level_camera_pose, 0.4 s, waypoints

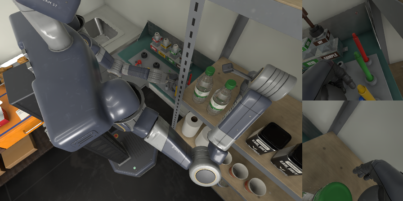R 315 514 309, 0 100 0, 58 0 81, 96, tips 15 -12 123, 21 106 124, 4 106 125, -13 107 122, -28 104 102. L 91 780 523, 18 98 -11, -54 0 -84, 14, tips 15 -27 124, 15 -67 125, 6 -43 74, -10 -40 66, -21 -39 60. Base. Camera 1744, -6 87 49, 100 7 0
R579628327500600500558500581096t500500500i500500500m500500500r500500500l500500500 L523695381518598489446500416014t500500500i500500500m500500500r500500500l500500500 B500500500

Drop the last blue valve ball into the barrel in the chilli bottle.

L523703381518598489446500416014m500500499r500499499
